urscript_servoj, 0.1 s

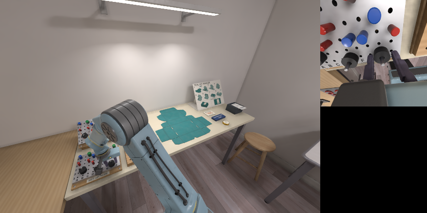R joints -34 32 -1 106 -12 49 19, 476 266 24, 0 0 -100, 0 -100 0, 38. Torso joints 419. Camera 22 147 610, 79 -36 -50, -42 -91 0
servoj([-0.5860, 0.5610, -0.0215, 1.8474, -0.2132, 0.8556, 0.3343])
rq_move(121)
set_torso([0.419])

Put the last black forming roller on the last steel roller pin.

servoj([-0.5882, 0.5217, -0.0229, 1.8213, -0.2366, 0.9324, 0.3133])
